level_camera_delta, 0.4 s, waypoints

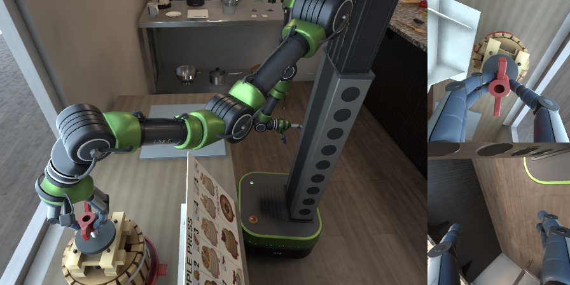R 473 1015 1201, 76 64 8, -65 75 12, 126, tips 0 -75 146, 12 74 147, -12 74 147. L -267 504 314, 3 100 1, -95 3 -31, 24, tips 0 24 145, 12 -16 146, -12 -18 147. Base. Camera 1604, 0 67 75, 100 0 0

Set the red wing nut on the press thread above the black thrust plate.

R500500500500500500500t500500500i500500500m500500500 L500499502500500500485t500480493i500515494m500521490 B500500500
